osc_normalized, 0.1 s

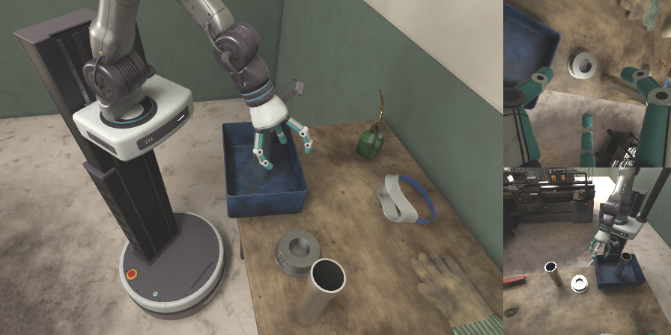R 486 71 293, 50 8 -86, 57 -78 25, 84, tips 0 -49 123, 42 24 123, -42 24 123. Camera 658 -338 724, -35 56 -75, 83 56 3

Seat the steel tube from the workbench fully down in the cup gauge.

[0.107, -0.106, -0.006, 0.002, -0.032, -0.067, -0.41, 0.000, 0.000, 0.000, 0.000, 0.000, 0.000, 0.000, 0.000, 0.000]
